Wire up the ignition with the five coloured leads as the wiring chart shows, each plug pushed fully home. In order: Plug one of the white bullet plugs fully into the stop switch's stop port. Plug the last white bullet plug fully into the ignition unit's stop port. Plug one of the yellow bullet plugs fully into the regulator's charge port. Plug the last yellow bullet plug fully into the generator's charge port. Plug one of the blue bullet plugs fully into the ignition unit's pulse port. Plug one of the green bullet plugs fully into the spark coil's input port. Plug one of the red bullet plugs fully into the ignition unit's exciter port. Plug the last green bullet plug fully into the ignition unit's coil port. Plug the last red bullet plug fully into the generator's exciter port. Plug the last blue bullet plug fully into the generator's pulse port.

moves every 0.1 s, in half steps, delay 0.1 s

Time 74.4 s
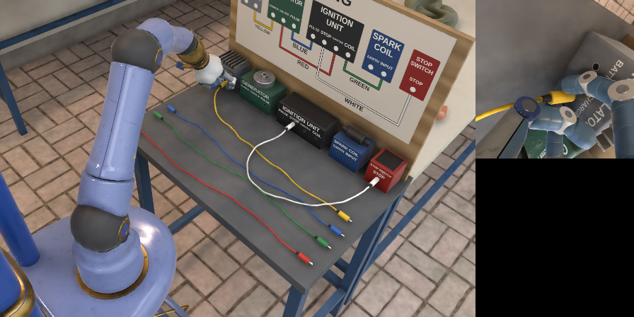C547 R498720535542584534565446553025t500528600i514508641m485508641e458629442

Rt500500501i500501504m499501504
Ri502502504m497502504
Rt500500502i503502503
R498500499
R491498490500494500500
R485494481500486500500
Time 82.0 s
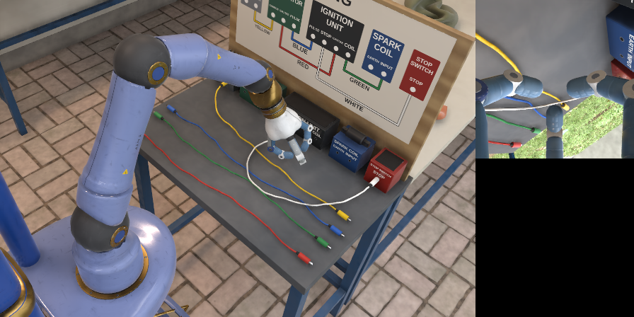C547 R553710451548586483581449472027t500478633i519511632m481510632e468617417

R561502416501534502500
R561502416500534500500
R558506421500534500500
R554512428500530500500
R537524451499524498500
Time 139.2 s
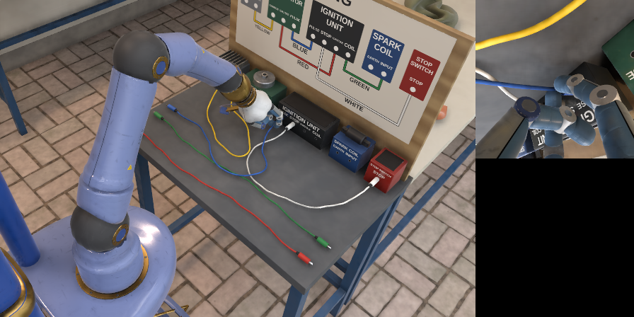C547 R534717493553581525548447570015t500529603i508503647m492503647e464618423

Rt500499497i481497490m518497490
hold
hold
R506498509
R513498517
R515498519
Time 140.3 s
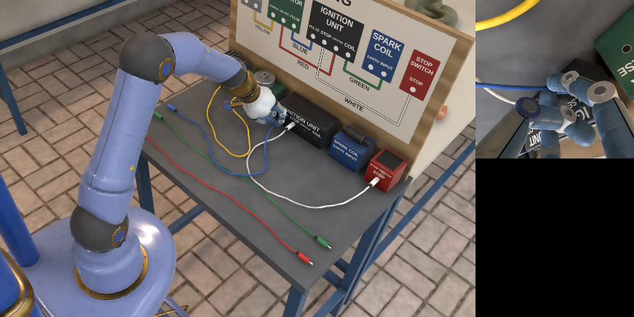C547 R537717496553581525548448570016t500529602i509495643m492497644e467620424

Rm513508497
hold
hold
R506502507
R503504503
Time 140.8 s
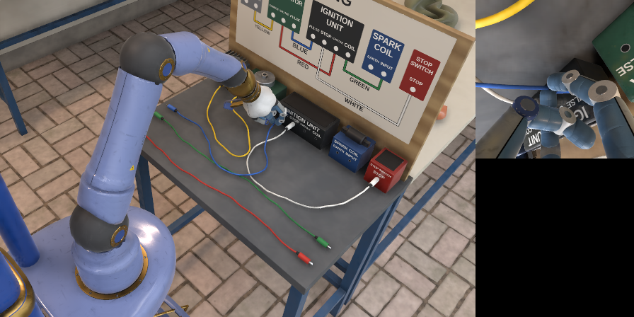C547 R537716496553581525548448570015t500528600i510495643m493496643e467620424

R500504500
R498504499
R500502500
hold
hold
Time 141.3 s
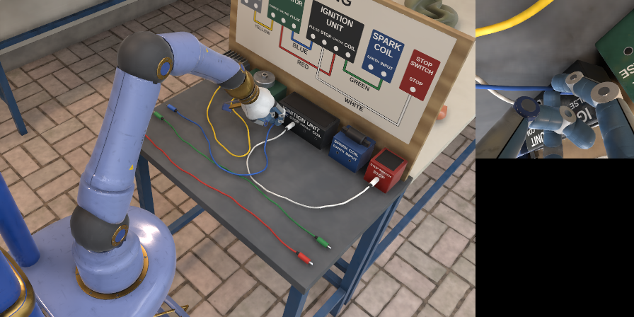C547 R536717495553581525548447570014t500527600i510500645m493501645e466619424

Ri507504500m493504500
hold
Ri507504499m493504499
Rt500500501i507504499m493505499
Rt500501502i505505501m492506502
Ri501504502m496505503
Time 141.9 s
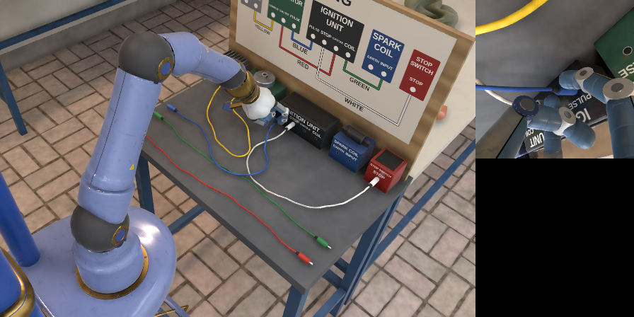C547 R536717496553581525548447570026t500528600i518505644m485506643e466619424

Rt500501502i498503503m499503503
Rt500500501m502501501
Ri498501500
Ri498501500
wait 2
R495480495t500477521i500500489m501500489
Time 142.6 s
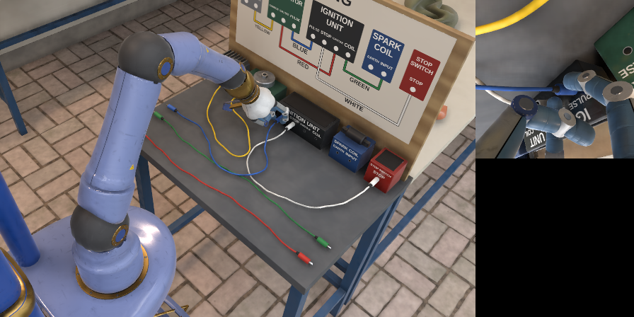C547 R536717495553581525548447570029t500528603i517510647m483510647e466619424

R490460486500502500500t500455529i503502487m498502487
R491454471502512501500t500457524i504502489m497502489
R498462459503524503500t500473510m496502495
R506480445503532505500t500488503
R515494430503536505500
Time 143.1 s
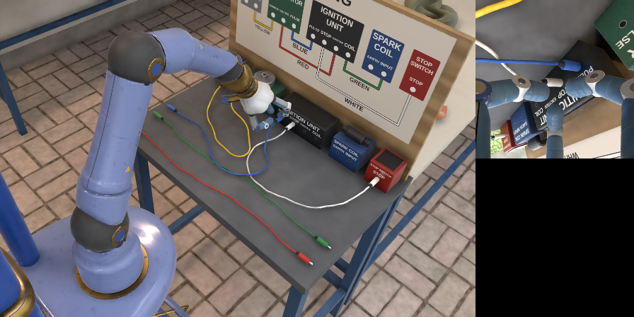C547 R535709490554581522554447565024t500483632i519511633m482511633e462615418

R520502425503536505500t500498500
R521502422503536505500
R519502423505538505500
R520502425505538503500
R520504425503536503500
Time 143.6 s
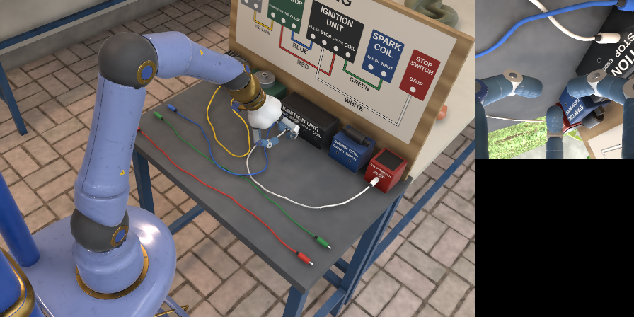C547 R541708467555583506576447537028t500478632i519511633m481511632e460612412

R520504425503536503500
R520502425505538503500
R520502425504538501500
R520502425504536501500
R519502423504536501500
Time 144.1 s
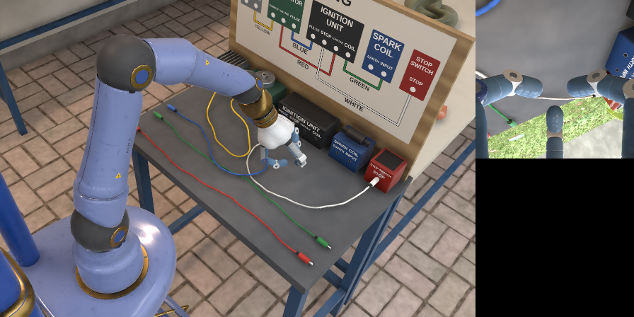C547 R546709449553585492585448510028t500478632i519511633m481511632e461612409

R521502422506538500500
R520502427506536500500
R520502425504536501500
R520502425504536499500
R522502424506538498500
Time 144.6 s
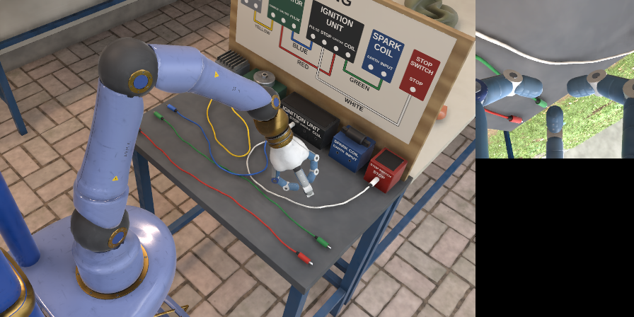C547 R551710428547586480583449478028t500478632i519511633m481511632e463612407

R522502426506536498500
R522508424506536498500
R519516431503536497500e526508497
R514524451503530497500e528510505
R507528471504522499500
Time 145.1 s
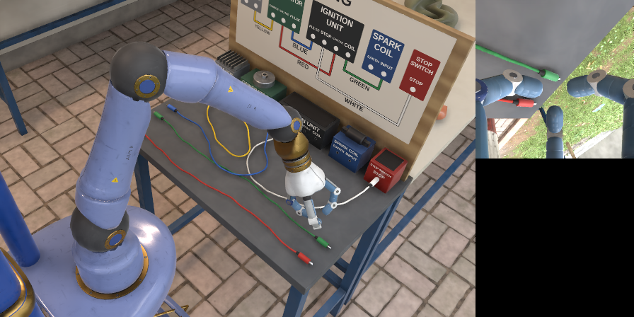C547 R558713406539587468568450447028t500478632i519511633m481511632e469613406

R501520489502512499500
R501508498
hold
hold
Rt500509506
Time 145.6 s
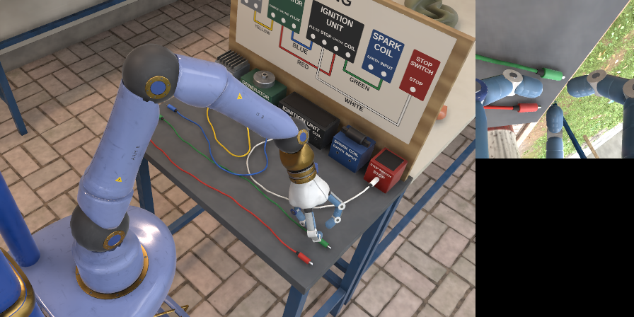C547 R558716404537587467564451441028t500478632i519511633m481511632e471614408

Rt500512503
Rt500518493
Rt500520489
Rt500519487
Rt500518486
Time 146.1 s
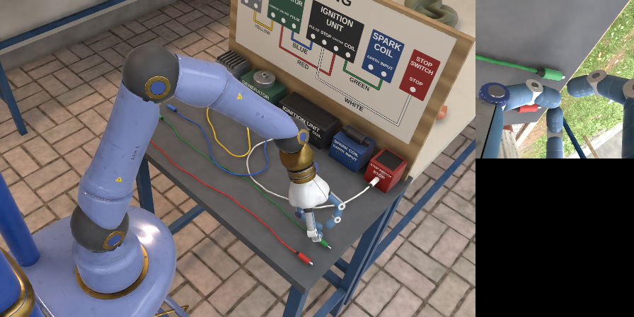C547 R558716404537587467564451441016t500504626i519511633m481511632e471614408

Rt500516484
Rt500514484
Rt500513485
Rt500508490
hold
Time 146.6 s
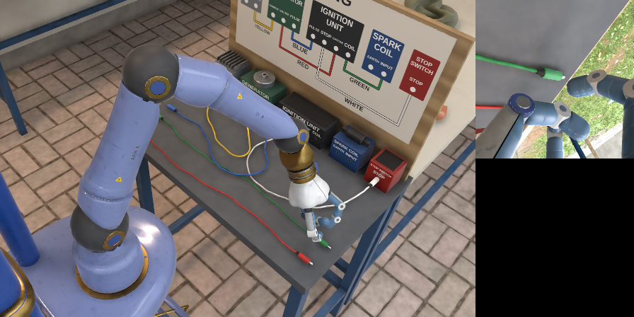C547 R558716404537587467564451441031t500526604i519511633m481511632e471614408

Rt500501499
R499504498t500501501
R499524498498502499500t500501502
R499546498498504499500
R500548500
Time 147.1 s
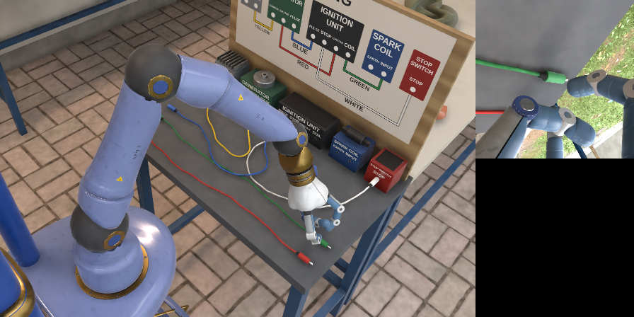C547 R558721404537586465563450441033t500529603i519511633m481511632e473616410

R500536500
R500520500
hold
hold
hold
Ri493496502m507496502
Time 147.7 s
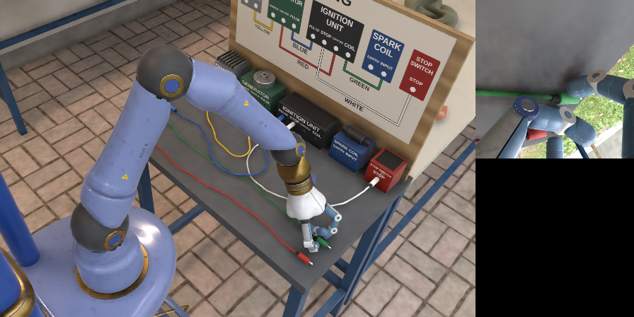C547 R558726404537586465563449441033t500529603i519511633m481511632e476618413

hold
Ri490495497m509494497
Ri489493494m511493494
Ri492495495m508495495
R498502501
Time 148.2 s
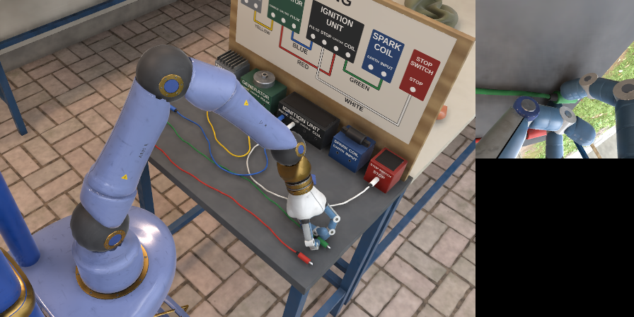C547 R558726404537586465563449441022t500529603i513507633m488506633e476618413

Rm506498497
hold
hold
R498490501500496500500
R499476502500490500500
R500466506500478500500
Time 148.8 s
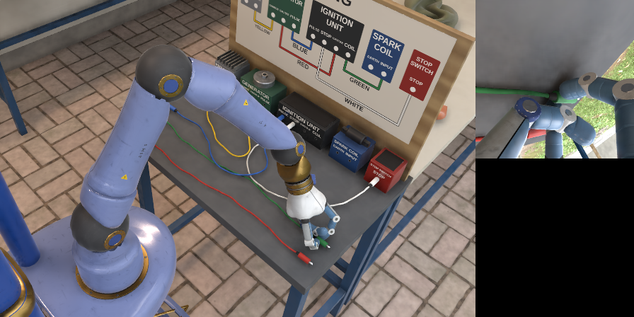C547 R558725404537586466564449442021t500529603i513506633m488505633e474617411

R502466514500468500500
R504474524500464500500
R507482533500462500500
R506490540501462502500
R504494540501462502500
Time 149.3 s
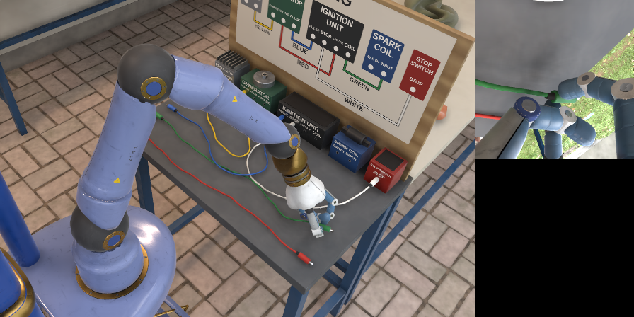C547 R559718409545586477577449461021t500529603i513505633m488504633e469613406

R506494540500462500500
R507494542500462500500
R507496542502462499500
R507498542502462499500
R506496540500462500500
